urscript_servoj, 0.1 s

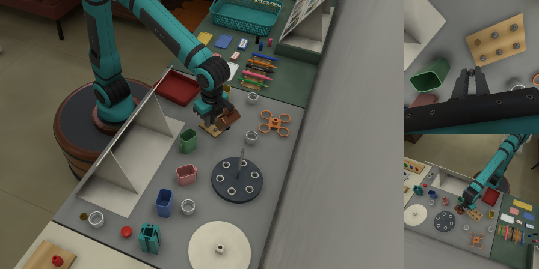R joints 6 2 108 1 70 10, 655 -55 80, -1 2 -100, 29 96 2, 14. Base. Camera 1049 -690 932, -35 52 -78, 81 58 3
servoj([0.1013, 0.0346, 1.8888, 0.0250, 1.2242, 0.1806])
rq_move(222)
set_base([0.000, 0.000, 0.0000])

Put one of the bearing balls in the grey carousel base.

servoj([0.1848, 0.1210, 1.7449, 0.0573, 1.2874, 0.4047])
rq_move(255)
set_base([0.000, 0.000, 0.0002])
